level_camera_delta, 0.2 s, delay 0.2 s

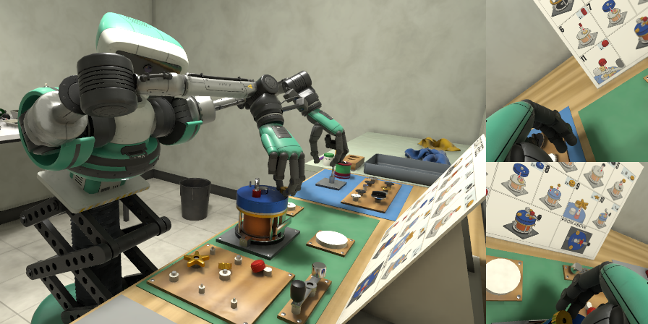R 104 240 725, 0 100 0, 45 0 -89, 21, tips 15 28 123, 23 63 125, 5 64 125, -10 43 56, -22 41 51. L 235 224 932, 0 100 0, -89 0 45, 29, tips 15 -24 124, 24 -69 125, 6 -69 125, -10 -40 66, -22 -40 59. Base. Camera 356, 1 25 97, 100 -5 0

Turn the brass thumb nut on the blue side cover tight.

R500499501501401500501t500500502i501503500m501502500r500498508l501498507 L500500500500500500501t500501501i500500500m499500501r500500500l501500499 B500500500
